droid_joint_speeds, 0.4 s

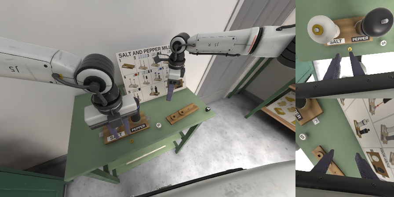R joints 108 38 -113 87 -75 79 -19, 518 -221 85, 0 0 -100, 90 -43 0, 72. L joints 119 20 -110 119 -70 70 -77, 331 45 104, 0 0 -100, 21 -98 0, 32. Torso joints 359. Base. Camera 148 -17 468, 68 -14 -72, -21 -98 0

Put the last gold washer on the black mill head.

[0.00, 0.00, 0.00, 0.00, 0.00, 0.00, 0.00, 0.43, -0.30, -0.27, -0.20, -0.12, -0.36, -0.23, 0.20, 0.75, 0.001, 0.000, 0.000, 0.000]
